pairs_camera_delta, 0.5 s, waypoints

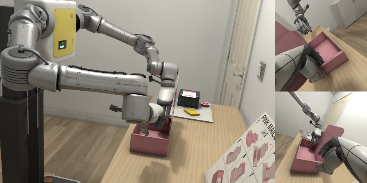R 45 133 1036, 3 73 68, 54 -59 60, 30, tips 15 27 134, 25 74 135, 6 74 135, -12 74 131. L 108 126 1300, -3 96 29, 16 -28 94, 24, tips 15 -30 133, 25 -71 135, 7 -71 134, -11 -70 131. Base. Camera 559, 9 -95 -30

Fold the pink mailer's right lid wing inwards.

R: position x=+26 y=+24 z=-50 rotation rx=+7.6 ry=+3.3 rz=+3.8 grip=-1 thumb thumb_x=-1 thumb_y=+0 thumb_z=+0 index index_x=+0 index_y=+0 index_z=+0 middle middle_x=+0 middle_y=-1 middle_z=+0 ring ring_x=+0 ring_y=+0 ring_z=+0 | L: position x=-30 y=-23 z=-60 rotation rx=-1.8 ry=+0.4 rz=-3.6 grip=+2 thumb thumb_x=+0 thumb_y=+1 thumb_z=+1 index index_x=+0 index_y=-1 index_z=+0 middle middle_x=+0 middle_y=-1 middle_z=+1 ring ring_x=+0 ring_y=-2 ring_z=+0 | base forward=+0 left=+0 turn_left=+0.0
